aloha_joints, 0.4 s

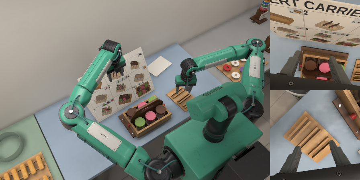R joints 94 54 -94 132 -89 88 -74, 429 -206 121, 2 1 -100, 48 88 1, 62. L joints 106 28 -91 86 -76 96 -121, 630 115 264, 0 -1 -100, 1 -100 1, 62. Torso joints 565. Base. Camera -158 456 1280, 52 -30 -80, -53 -84 -3
[1.853, 0.491, -1.597, 1.504, -1.328, 1.683, -2.109, 0.56, 1.643, 0.948, -1.632, 2.296, -1.560, 1.531, -1.296, 0.56, 0.565, 0.000, 0.000, 0.000]

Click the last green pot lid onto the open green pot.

[1.853, 0.491, -1.597, 1.504, -1.328, 1.682, -2.109, 0.56, 1.643, 0.942, -1.632, 2.293, -1.560, 1.531, -1.292, 0.56, 0.565, 0.000, 0.000, 0.000]
